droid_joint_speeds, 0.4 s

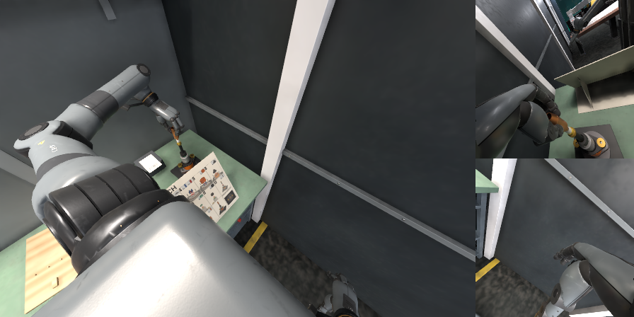R joints -48 17 -27 123 -22 -39 29, 287 -199 883, 0 1 -100, 100 0 0, 96, tips 17 -13 122, 29 106 123, 6 107 125, -18 107 121. L joints -22 77 26 76 117 -93 -89, 336 618 1109, -1 -4 -100, -43 90 -3, 15, tips 16 -32 123, 25 -63 124, 6 -63 124, -14 -43 56. Torso joints 844. Base. Head 40 52. Camera 108 49 1593, 48 40 -78, 64 -77 0

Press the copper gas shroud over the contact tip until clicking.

[0.00, 0.00, 0.00, 0.00, 0.00, 0.00, 0.00, 0.00, 0.000, 0.000, 0.000, 0.000, 0.000, 0.000, 0.000, 0.000, 0.000, 0.000, 0.000, 0.000, 0.03, -0.03, -0.05, -0.02, -0.03, 0.02, -0.03, 0.99, 0.000, 0.000, 0.000, 0.000, 0.000, 0.000, 0.000, 0.000, 0.000, 0.000, 0.000, 0.000, 0.000, 0.000, 0.000, 0.000, 0.00, 0.00]
